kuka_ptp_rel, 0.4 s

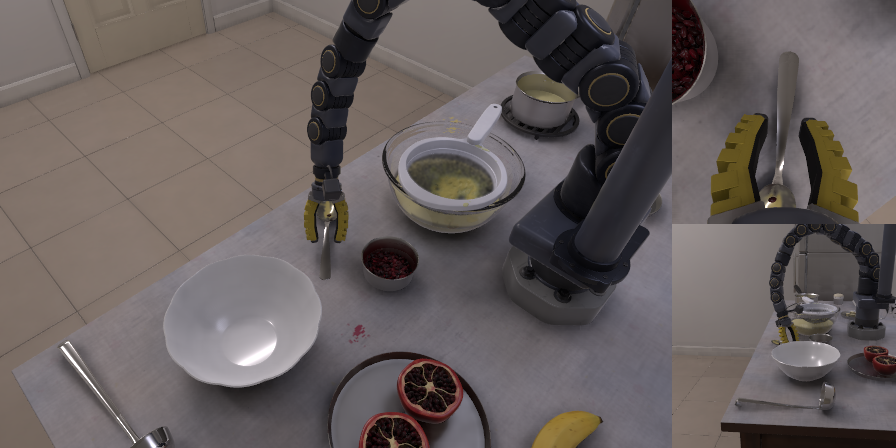R joints -26 20 7 24 24 14 39, 321 215 39, -32 31 -89, 71 70 -1, 28. Camera -99 619 651, 49 -50 -71, -70 -71 2

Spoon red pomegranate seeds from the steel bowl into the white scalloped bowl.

PTP_REL {A1 -1.73, A2 0.79, A3 0.86, A4 -0.06, A5 0.79, A6 -0.72, A7 -1.25}
GRIP(26.0)
